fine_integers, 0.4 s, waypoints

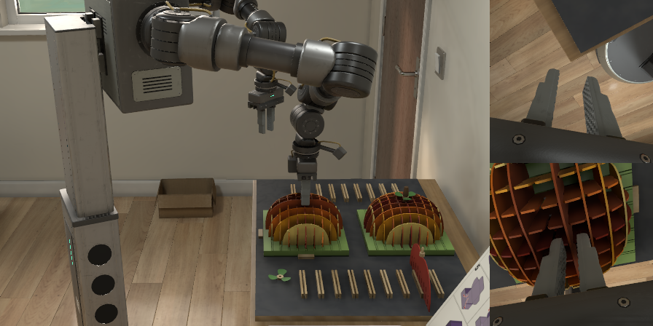R 384 -276 132, 0 0 -100, -41 -91 0, 13. L 454 115 185, 0 0 -100, -92 -40 0, 26. Base. Camera -353 -1663 888, 35 85 -39, 92 -39 -2
38401,-27647,13236,30697,-6509,-47,1340,45358,11482,18480,-26256,17229,0,2612,0,0,0

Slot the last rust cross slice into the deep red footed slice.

38421,-27661,14112,30702,-6512,-19,1330,45363,11479,18480,-26255,17237,13,2612,-9,0,-1
